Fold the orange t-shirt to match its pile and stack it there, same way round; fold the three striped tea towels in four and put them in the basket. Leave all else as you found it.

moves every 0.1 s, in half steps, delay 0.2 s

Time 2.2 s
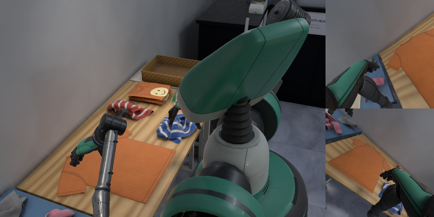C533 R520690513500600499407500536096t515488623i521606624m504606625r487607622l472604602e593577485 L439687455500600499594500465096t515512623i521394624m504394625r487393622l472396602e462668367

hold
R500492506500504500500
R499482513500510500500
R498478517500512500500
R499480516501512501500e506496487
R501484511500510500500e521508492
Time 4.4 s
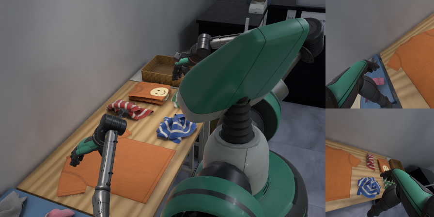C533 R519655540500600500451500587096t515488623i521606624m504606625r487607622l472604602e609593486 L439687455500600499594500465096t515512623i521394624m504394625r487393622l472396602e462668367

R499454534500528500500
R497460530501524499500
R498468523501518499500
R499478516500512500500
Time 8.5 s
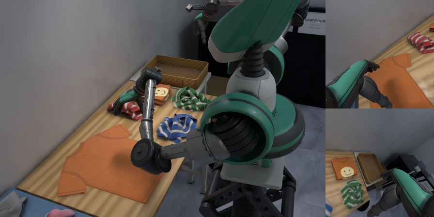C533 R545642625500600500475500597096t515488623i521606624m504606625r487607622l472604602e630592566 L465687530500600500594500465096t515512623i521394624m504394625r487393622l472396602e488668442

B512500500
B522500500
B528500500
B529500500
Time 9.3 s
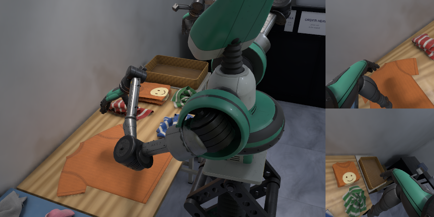C533 R529643631501600499475501597096t515488623i521606624m504606625r487607622l472604602e615592572 L450688536501600499594499465096t515512623i521394624m504394625r487393622l472396602e474668447

hold
hold
hold
hold
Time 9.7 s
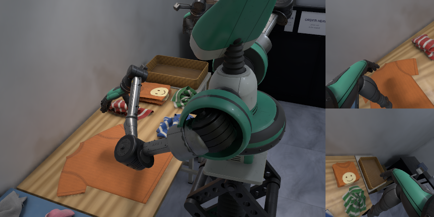C533 R531642630500600500476500597096t515488623i521606624m504606625r487607622l472604602e616592572 L452687536500600500594500465096t515512623i521394624m504394625r487393622l472396602e475668447

hold
hold
hold
hold
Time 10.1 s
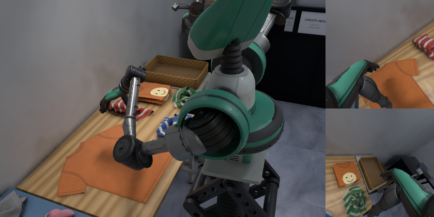C533 R530642630500600500475500597096t515488623i521606624m504606625r487607622l472604602e615592572 L451687536500600499594500465096t515512623i521394624m504394625r487393622l472396602e474668447

R499502501 L499504501
R497514500e500524506 L497514500e510530507
R497530500e500548508 L500530500e519558512
R500546500499500499500e500560508 L501548499e522576514
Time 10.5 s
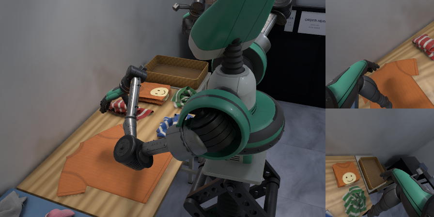C533 R530643630500600500476500597096t515488623i521606624m504606625r487607622l472604602e616593572 L451688536500600500594500465096t515512623i521394624m504394625r487393622l472396602e475670447

R499552501e500558506 L499552501500500500500e522576512
R497548500e499552501 L500548500e516568512
R500542500e499548499 L499542499e511562512
R501538499e498546496 L500538500500500500500e508560512
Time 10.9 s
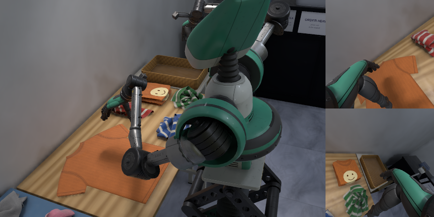C533 R530654631500600499475501597096t515488623i521606624m504606625r487607622l472604602e615606574 L451699536501600499594499465096t515512623i521394624m504394625r487393622l472396602e480686450

R501538499e498546496 L500538500e508560512
R500538500e498546496 L500538500e509560514
R501536501e498548496 L500538500e512562514
R503530500e498548493 L501530499e512560519
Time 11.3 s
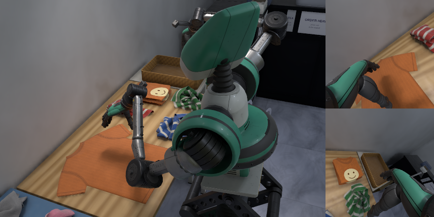C533 R530663631500600499475501597096t515488623i521606624m504606625r487607622l472604602e615616573 L451708536501600499594499465096t515512623i521394624m504394625r487393622l472396602e482699452

R503518497e501542493 L501516499e513550522
R503504497501500501500 L501502499e515526516
L500496500500500503500e510506507
L501496499
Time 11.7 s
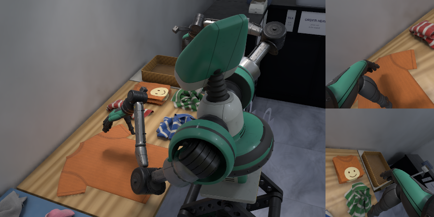C533 R530667630500600499475501597096t515488623i521606624m504606625r487607622l472604602e615624571 L451712536501600499594499465096t515512623i521394624m504394625r487393622l472396602e484710456

L501504499500500500500
hold
L496504496500502500500t500496501i500504501m500504500r500505500l500503502
L486506485500508500500t500490501i500510501m500510500r500510500l500507504e477498474
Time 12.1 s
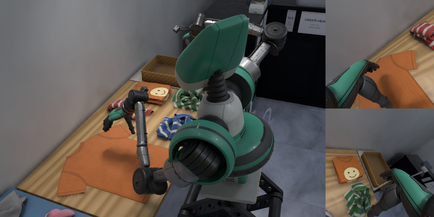C533 R531667630500600500476500597096t515488623i521606624m504606625r487607622l472604602e615623571 L451712536500600500594500465096t515512623i521394624m504394625r487393622l472396602e485709456

L476508470500514500500t500489501i500512501m500512500r500512500l500509505e461494451
L464512457500522500500t500488500i500512500m500512500r500512500l501509504e451490426
L455516449500528500500t500488500i500511500m500512500r500512500l501510504e448486411
L450518445501530499500t500488500i500511500m500512500r500512500l500509502e460488410
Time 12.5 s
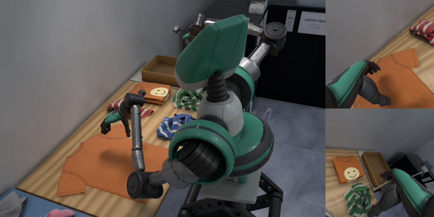C533 R531667631500600500476500597096t515488623i521606624m504606625r487607622l472604602e615623571 L446713530500600499590500456079t515500624i521407626m504406625r488406622l472405607e478709447

L450518445501530499500t500487500i500512500m500512500r500512500l500510501
L450516445500530500500t500488500i500511500m500512500r500512500l500512500
L453516444500530500500t500489500i500512500m500512500r500512500l500511500
L453516444500528500500t500491500i500505500m500505500r500505500l500505500e504504445
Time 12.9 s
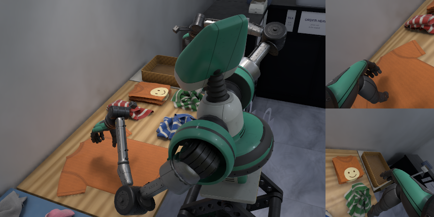C533 R531667630500600500476500597096t515488623i521606624m504606625r487607622l472604602e615623571 L435717517500600500575500434046t515484624i521423626m504423625r488423622l473420609e472707429

L450518445500528500500t500498500i500505500m500505500r500505500l500505500
L450518445500528500500t500498500
L450516445500528500500t500496499i500505499l500503500
L450516445500530500500t499500500i500501500
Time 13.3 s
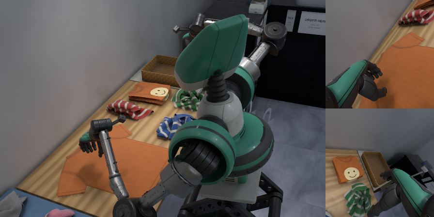C533 R531667630500600500476500597096t515488623i521606624m504606625r487607622l472604602e615623571 L426721506500600500562500421035t515479624i521429626m504428625r488428622l472426609e473707417

L450516445500530500500t500499500
L450516445500528500500
L450518445500528500500
L452516446500530500500
